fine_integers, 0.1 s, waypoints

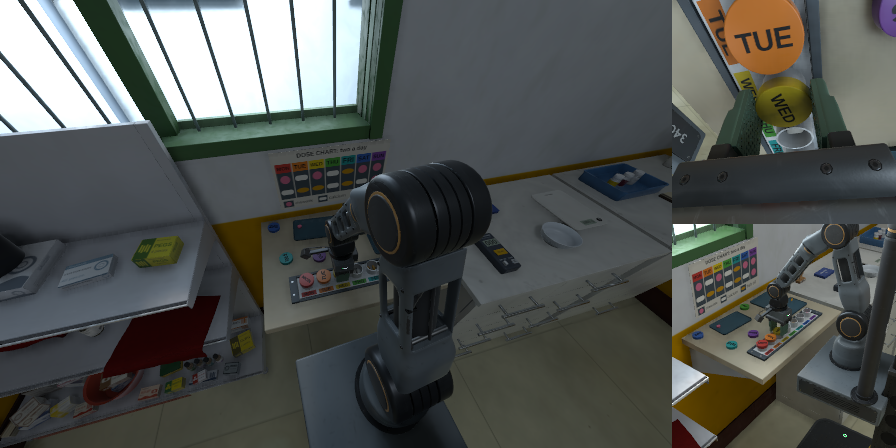R 374 14 40, 0 0 -100, 100 -9 0, 45. Base. Camera 16 142 649, 66 -21 -72, -30 -95 0
37412,1354,3975,-23165,-21175,15,4473,0,0,0

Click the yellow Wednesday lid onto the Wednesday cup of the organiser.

37423,1359,3862,-23170,-21122,-21,3494,10,0,12
